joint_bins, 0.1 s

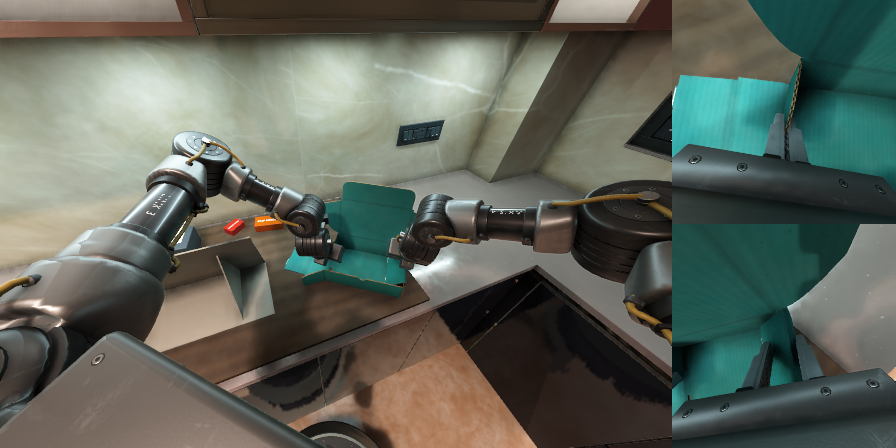R joints 96 0 -115 87 -57 -23 -10, 615 10 77, 50 11 -86, 11 -99 -6, 31. L joints 94 31 -122 111 -52 -40 -16, 576 229 38, 55 1 -83, 1 -100 0, 2. Torso joints 772. Base. Head 22 42. Camera 125 32 615, 69 28 -67, 37 -93 0

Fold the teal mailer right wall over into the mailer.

125 128 126 127 132 123 127 64 128 127 128 128 127 128 129 0 128 128 128 128 128 128
